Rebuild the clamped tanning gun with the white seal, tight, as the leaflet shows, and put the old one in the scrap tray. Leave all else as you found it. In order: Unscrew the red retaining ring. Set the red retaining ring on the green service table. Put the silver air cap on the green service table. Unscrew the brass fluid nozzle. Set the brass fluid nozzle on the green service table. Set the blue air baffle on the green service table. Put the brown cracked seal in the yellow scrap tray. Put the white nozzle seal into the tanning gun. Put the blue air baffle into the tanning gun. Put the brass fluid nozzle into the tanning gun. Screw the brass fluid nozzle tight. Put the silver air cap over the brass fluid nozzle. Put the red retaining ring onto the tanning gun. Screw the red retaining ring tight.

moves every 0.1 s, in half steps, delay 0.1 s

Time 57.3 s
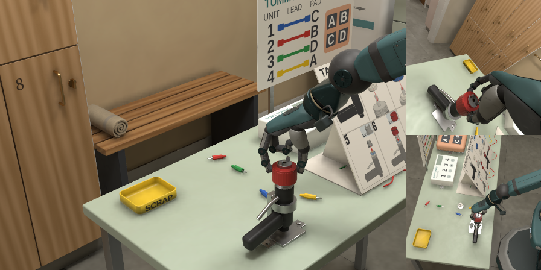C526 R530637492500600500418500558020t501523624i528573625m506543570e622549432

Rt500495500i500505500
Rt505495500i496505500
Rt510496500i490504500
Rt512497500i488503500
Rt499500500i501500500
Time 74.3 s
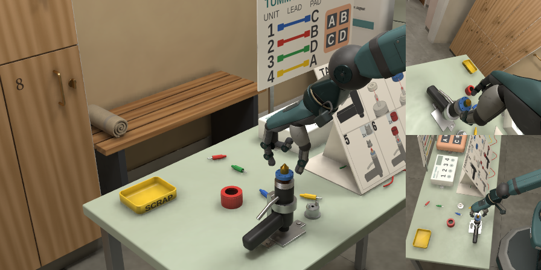C526 R531635493500600500419500558027t515518625i515576626m507544574e623549432

Rt500504500i500496500
Rt500504500i500496500
Rt500503500
Rt500504500
Ri500496499
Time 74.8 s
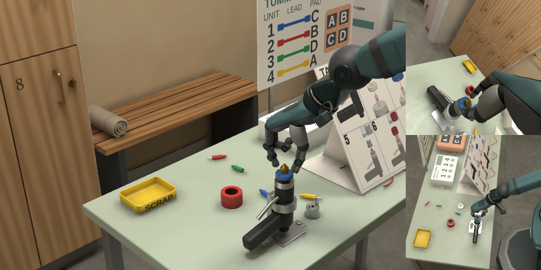C526 R530635493500600500419500558014t515526624i515567626m507544574e623549432

Rt500506499i501493498m500500498
Rt500501500i500498500m499500500
Rt500504499i500496499m500500499
R500502500t500499501i500504501m500500502
R500506500
R500508500
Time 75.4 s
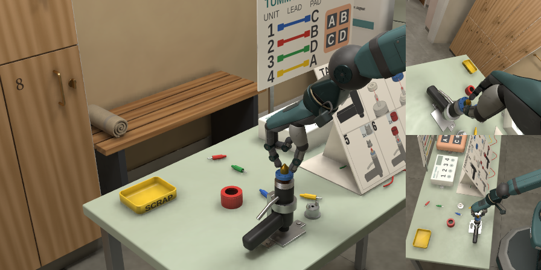C526 R530635493500600500419500558007t515530624i515562625m506544573e622549432

R498508500t500499500
R500506500
R500504500
hold
Ri499500500
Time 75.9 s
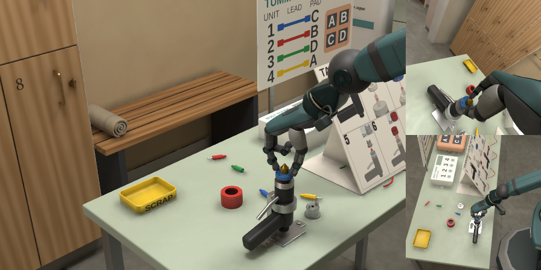C526 R530637493500600500419500558011t515529624i516565625m507544575e622549432

hold
R500498500
R500496500
R500496500
hold
R500498502
hold
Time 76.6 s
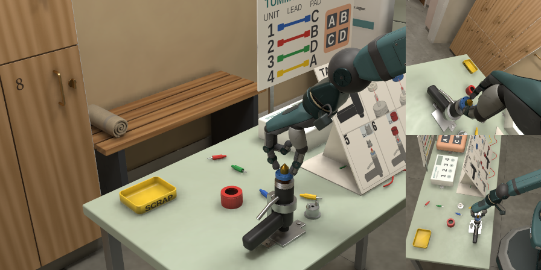C526 R530637493500600500419500558011t515529624i515565625m507544575e622549432

R500500500
Rt500505500i501495500
hold
Rt500505500i501495500
Rt500505500i500495500
Rt500499500i500495500
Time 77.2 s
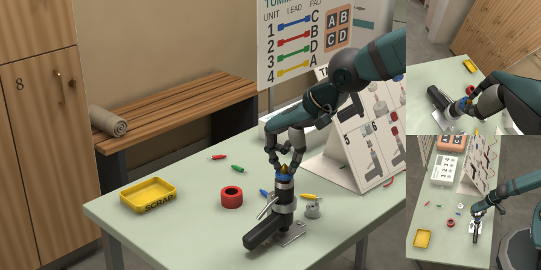C526 R530637493500600500419500558006t515532625i516561625m507544575e622549432

Rt500503499i500498499
Rt500507498i501494498m500500498
Rt501512496i502491496m500500497
hold
Rt501512497i501490497m500500497
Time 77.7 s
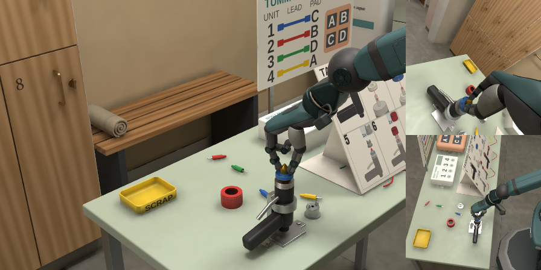C526 R530637493500600500419500558003t515534624i516559625m507544572e622549432

Rt501511497i501490497m500500497
Rm500500497
Rm500500497
hold
Rm500500497
hold
Rm500500497
hold
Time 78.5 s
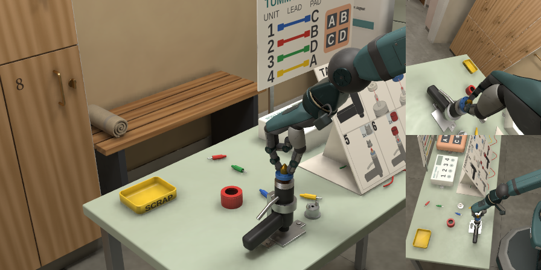C526 R530637493500600500419500558003t515534624i516559625m507544566e622549432

Rt502511497m500500497
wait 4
Rt501505498i501495498m500500501
Rt500496500i500504500m500500502
Rt500495500i500505500m500500503
Rm500500503
Rt501498500i499502500m500500503
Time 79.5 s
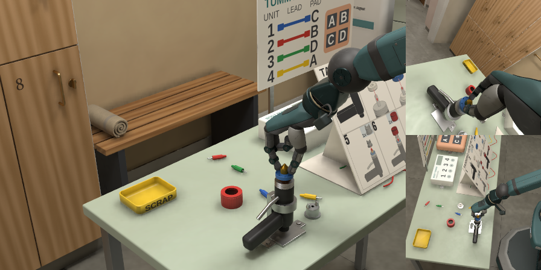C526 R530637493500600500419500558007t515531624i516561625m507544565e622549432

hold
Rt501501500i499499500m500500502
Rt501506499i501494499
Rt501512498i502488498
Rt501515497i502485497m500500501
Rt498513497i502487497
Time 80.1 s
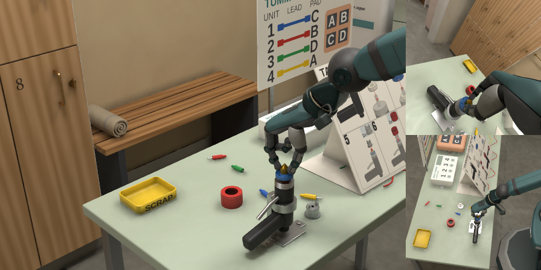C526 R530637493500600500419500558004t516533624i516560625m507544568e622549432

hold
Rt498513496i503487495
Rt498514496m500500501
Ri504487495
Rt498515497
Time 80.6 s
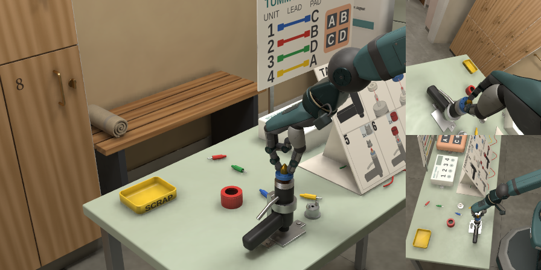C526 R530636493500600500419500558002t514534624i517558625m507544569e622549432

Rt499516497i503487496
Ri501486496
Rt502515497
Rt496502500i502498500
Rt495499500i504501500
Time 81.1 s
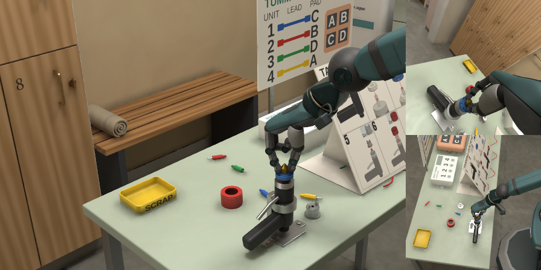C526 R530636493500600500419500558000t508537625i524556626m507544570e622549432

Ri504502499
Rt500496499i501504499
Rt506493500i495506500
Rt511493500i489507500
Rt512495500i489505500
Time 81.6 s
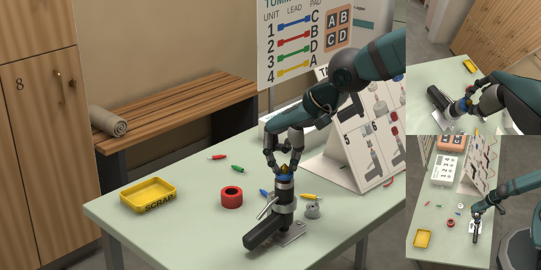C526 R530637493500600500419500558002t505534624i526559625m507544570e622549432

Rt508501499i493499499
Rt504508498i499491498
Rt501514497i501486497
Rt498513497i502486497
hold
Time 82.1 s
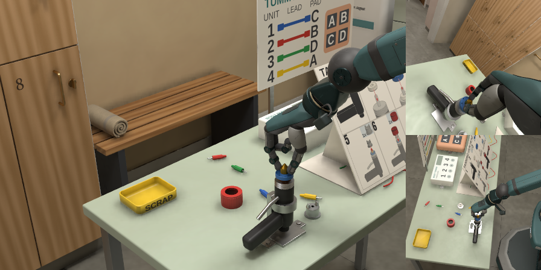C526 R530637493500600500419500558003t516533624i516559625m507544570e622549432

Rt498512497
Rt498513497i503488496
Rt498514497i503487496
Rt498515497i504487496
hold
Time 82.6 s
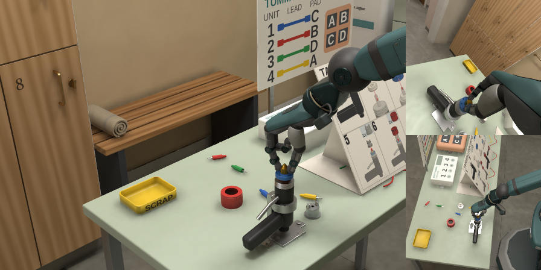C526 R530636493500600500419500558002t513534625i518558626m507544570e622549432

Rt500516497i502486496
hold
Rt497503499i503497499
Rt496500499i504500499
Rt495499499i505502499
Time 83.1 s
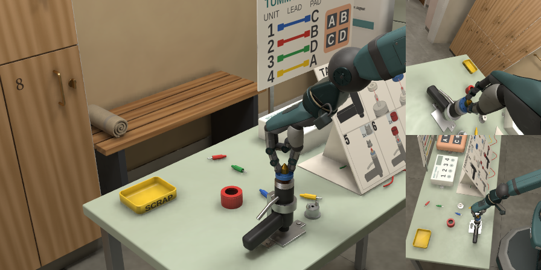C526 R530636493500600500419500558000t507537625i524556626m507544570e622549432

Rt498497500i502503500
Rt503494500i497506500
Rt509493500i491506500
Rt512494500i488505500
Rt509499500i491501500
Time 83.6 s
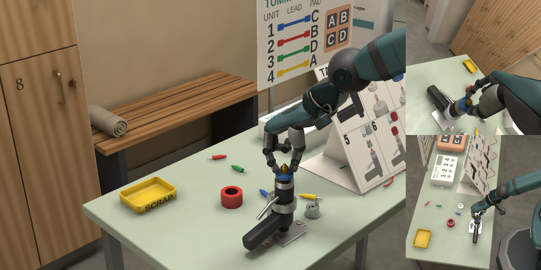C526 R530637493500600500419500558003t505533624i526560625m507544570e622549432

Rt505506499i496494499
Rt502512498i500488498
Rt501515497i502486497
Rt498512497i502487497
Rt498512497i502488496
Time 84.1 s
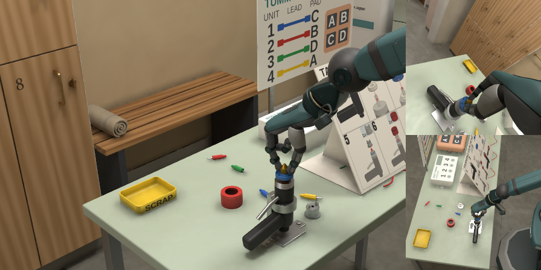C526 R530637493500600500419500558003t515533624i516559625m507544570e622549432

Rt498513496i503487495
Ri504487495
Rt499514496
Rt499515497i503487496
Rt500515497i502487496
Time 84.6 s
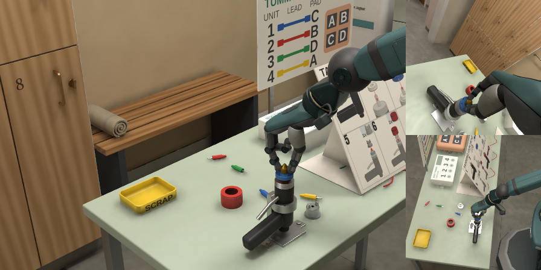C526 R530636493500600500419500558002t512534624i519558625m507544570e622549432

Rt501515497i501486496
Rt502515497
Rt496502500i503499500
Rt495499500i505502500
Rt496498499i504503499
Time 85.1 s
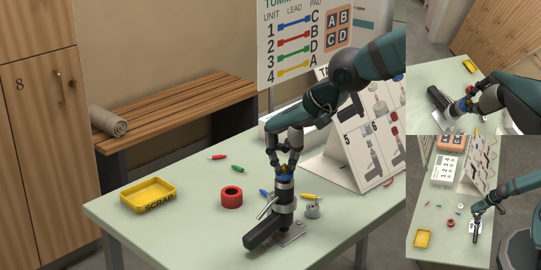C526 R530636493500600500419500558000t506537625i524555626m507544570e622549432

Rt501495499i499505499
Rt507493500i493506500
Rt512493500i489506500
Rt511496500i490503500
Rt507502499i494497499
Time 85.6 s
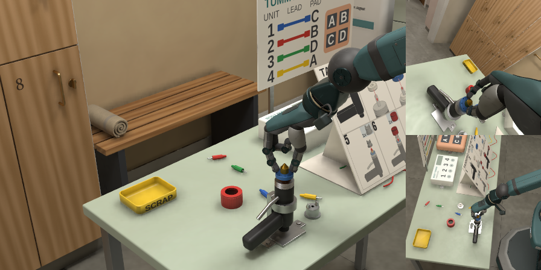C526 R530637493500600500419500558007t509531624i521562625m507544570e622549432

Rt503510498i499490498
Rt502514497i502486497
Rt498513497i502487497
hold
Rt498513497i502488496
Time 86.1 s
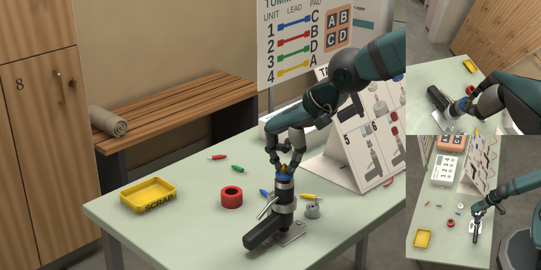C526 R530637493500600500419500558003t516534624i516559625m507544570e622549432

Ri503487496
Rt498514497i504487496
Rt498515497
Ri503486496
Rt500515497
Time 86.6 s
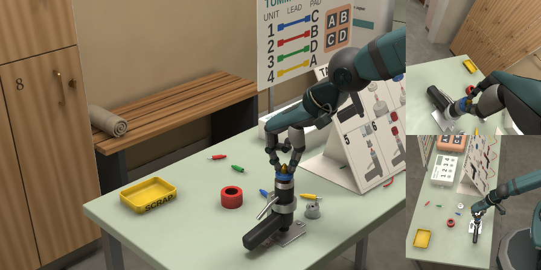C526 R530636493500600500419500558001t511535625i520558626m507544570e622549432

Rt502515497
Rt497502499i502498499
Rt496500499i504501499
Rt495498499i504502499
Rt498496500i501503500
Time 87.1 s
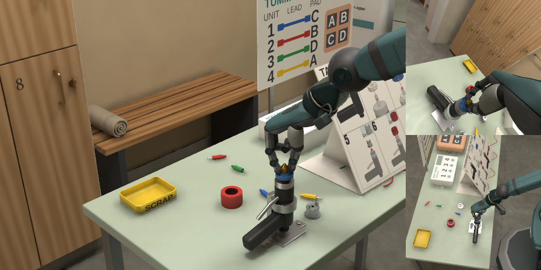C526 R530636493500600500419500558000t505537624i525556626m507544570e622549432

Rt505494500i496506500
Rt511493500i491506500
Rt513495500i489505500
Rt509499500i493500500
Rt504507499i497493499
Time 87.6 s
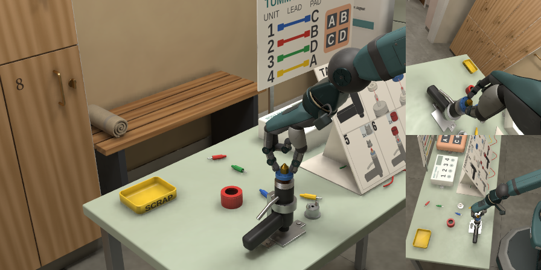C526 R530637493500600500419500558008t512530624i519563625m507544570e622549432

Rt502513497i501487497
Rt501515497i502486497
Rt498512497
Rt498512497i502488496
Rt497513496i502487495
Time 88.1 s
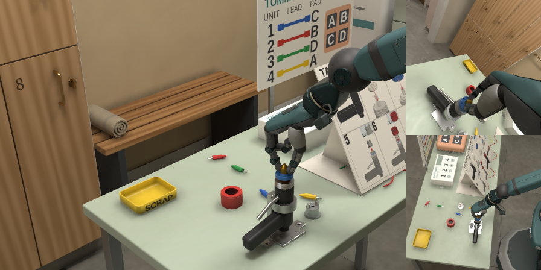C526 R530636493500600500419500558002t515534624i516559626m507544570e622549432

Rt498514496i503487495
hold
Rt498515497i503487496
Rt499516497i502487496
Ri502486496
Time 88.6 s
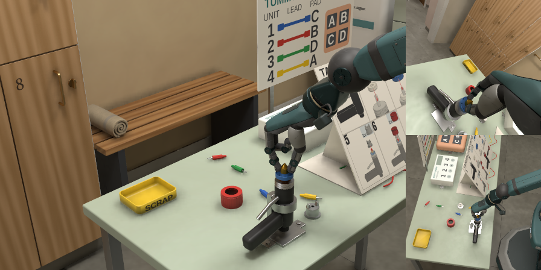C526 R530636493500600500419500558002t512534624i519558625m507544570e622549432

hold
Rt496501500i504499500
Rt495498500i504502500
Rt497497500i503504500
Rt502494500i498506500
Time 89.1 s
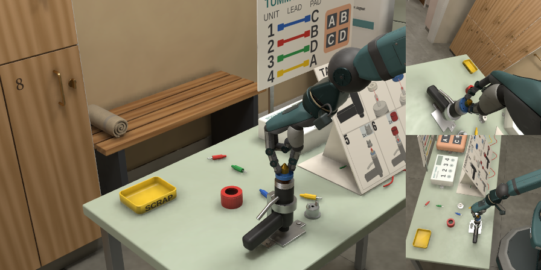C526 R530636493500600500419500558000t504537625i527555626m507544570e622549432

Rt508493500i492507500
Rt512494500i488506500
Rt511497500i491502500
Rt506504499i495495499
Rt503511498i500488498
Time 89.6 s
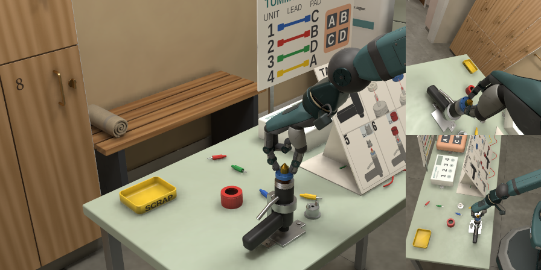C526 R530637493500600500419500558009t514530625i517563626m507544570e622549432

Rt501515496i502485496
Rt498513497i502487496
hold
Rt498513497i502487496
Ri503487495
Rt498514496i504487495
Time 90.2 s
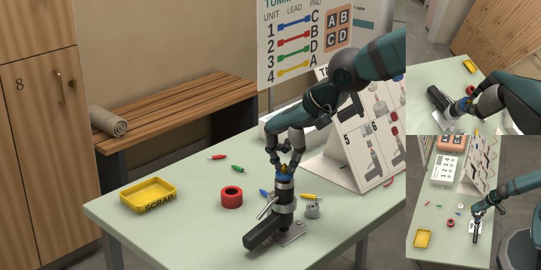C526 R530636493500600500419500558002t514534625i516559625m507544570e622549432

Rt498515496
Ri503487496
Rt501516497i502486496
Rt502515497
Rt496502500i503498500
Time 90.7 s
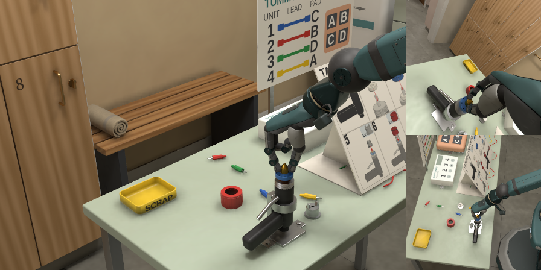C526 R530637493500600500419500558000t509536624i521557626m507544570e622549432

Rt495499500i504501500
Rt495498500
Rt499496500i500504500
Rt506494500i495506500
Rt512494500i490507500
